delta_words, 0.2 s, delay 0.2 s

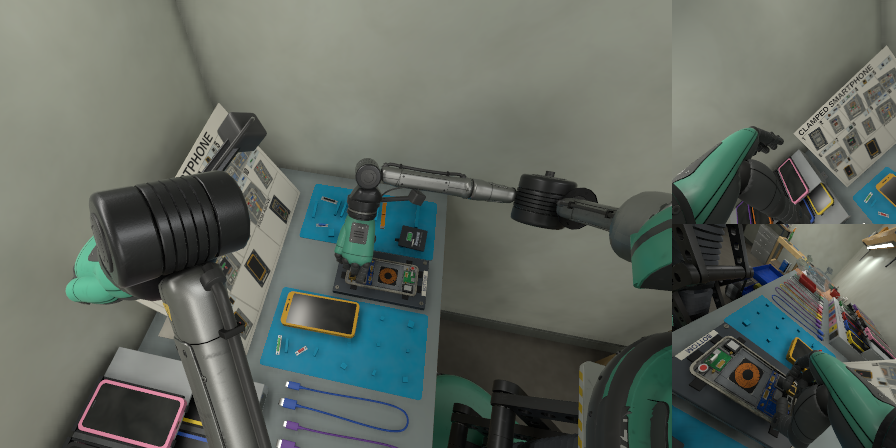R 50 741 370, 0 100 0, -21 0 -98, 5, tips 18 33 106, 18 60 108, 7 44 65, -10 42 58, -22 41 53. L -181 364 161, 0 100 0, 94 0 -35, 96, tips 15 12 123, 21 -106 124, 4 -106 125, -13 -107 122, -28 -104 102. Base. Camera 1617, -1 84 55, 100 1 0

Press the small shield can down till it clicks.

R left 5 up 4 away 1t500501500i500500500m500500508r500499507l500499504 L right 0 B500500500
